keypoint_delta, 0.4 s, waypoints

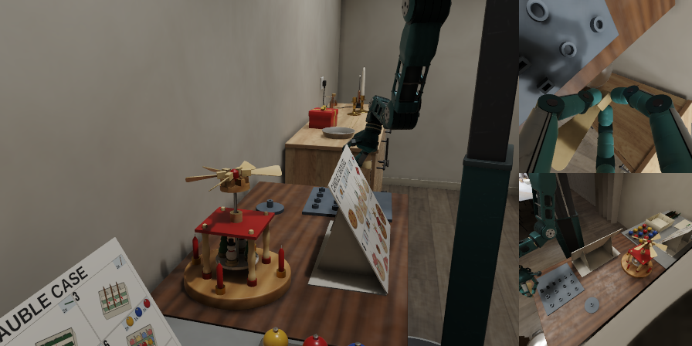R 342 492 1724, -44 82 37, -11 -46 88, 13, tips 0 -14 152, 14 8 152, -12 7 153. Base. Camera 612, 0 29 96, 100 1 0

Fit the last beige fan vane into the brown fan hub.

R318439453561495556568503531t500504498i500500500m505496497 B500500500
